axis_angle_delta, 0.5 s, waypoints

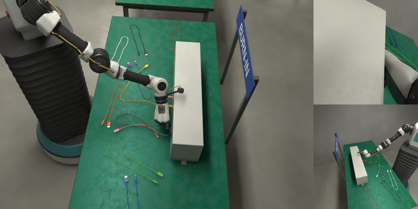R 410 -660 39, 21 -18 -96, -56 -83 3, 0, tips 13 40 103, 18 59 107, 6 46 62, -10 43 56, -22 42 51. Base. Camera -49 -1307 1344, 29 50 -82, 88 -47 3

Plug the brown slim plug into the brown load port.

position: 0.4 -0.2 0.0; rotation: -0.25 -0.28 0.93 0.1; thumb: 0.9 2.2 -1.5; index: 0.6 -2.3 -1.7; middle: 0.0 0.0 0.0; ring: 0.0 0.0 0.0; little: 0.0 0.0 0.0
base: 0.0 0.0 0.0
